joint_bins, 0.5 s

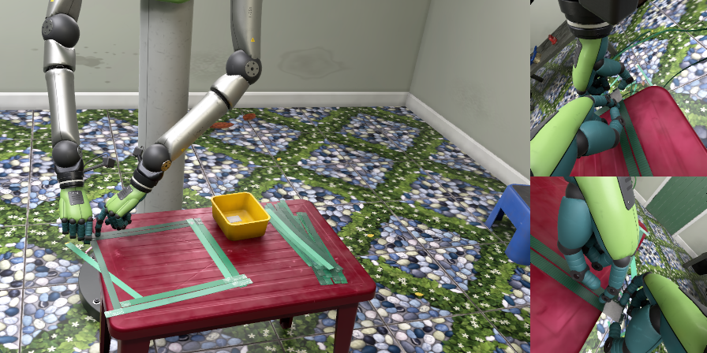R joints 27 0 -70 25 64 -7 -29, 453 -15 477, -2 -2 -100, 75 66 -2, 16, tips 17 24 107, 17 68 107, 6 43 74, -10 40 66, -21 39 60. L joints 11 11 -46 54 32 -25 -22, 399 68 496, -7 7 -99, -70 71 10, 0, tips 33 -78 94, 28 -109 122, 5 -41 64, -10 -38 59, -22 -37 55. Camera 1604 680 1397, -87 -18 -47, -26 96 11

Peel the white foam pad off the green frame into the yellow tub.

129 126 125 122 164 130 95 46 128 128 128 127 129 128 128 128 128 128 128 128 128 128 128 128 128 128 128 128 128 128 0 128 128 128 128 128 128 128 128 128 128 128 128 128 128 128
